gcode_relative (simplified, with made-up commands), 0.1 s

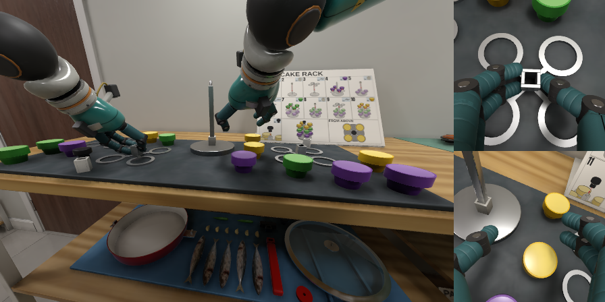R 561 -89 97, 82 -2 -58, 13 -97 22, 69, tips 0 -43 145, 12 43 147, -12 42 147. L 591 186 34, 66 -18 -73, -26 -96 0, 16, tips 0 18 145, 12 -15 146, -12 -15 146. Camera 193 -10 142, 95 -10 -30, -11 -99 0

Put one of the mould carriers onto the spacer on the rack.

T1 G91 G1 X-9.7 Y-18.4 Z4.8 A-0.4 B1.8 C3.4 S69.6
T2 G91 G1 X0.0 Y-0.2 Z1.7 A0.0 B0.0 C0.0 S0.7
